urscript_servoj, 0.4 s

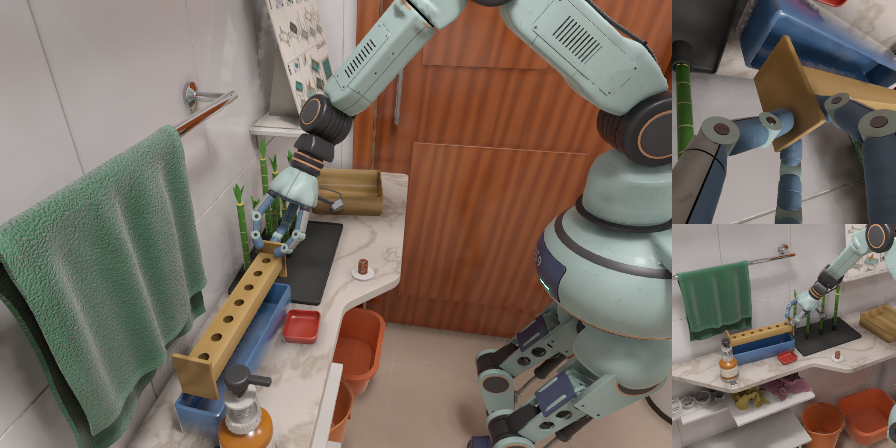R joints -1 40 93 59 30 -132, 615 120 149, 34 44 -83, 3 88 48, 17, tips 0 0 143, 19 15 147, -18 18 147. Torso joints 286. Base. Camera 420 768 594, 10 -85 -51, -99 -12 1
servoj([-0.0161, 0.6977, 1.6241, 1.0344, 0.5322, -2.3090])
rq_move(224)
set_thumb([0.000, 0.000, 0.143])
set_index([0.019, 0.015, 0.147])
set_middle([-0.018, 0.018, 0.147])
set_torso([0.286])
set_base([0.000, 0.000, 0.0000])

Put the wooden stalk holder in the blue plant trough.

servoj([-0.0222, 0.7049, 1.6192, 1.0273, 0.5211, -2.3023])
rq_move(251)
set_thumb([0.000, 0.017, 0.131])
set_index([0.011, -0.002, 0.141])
set_middle([-0.011, -0.001, 0.141])
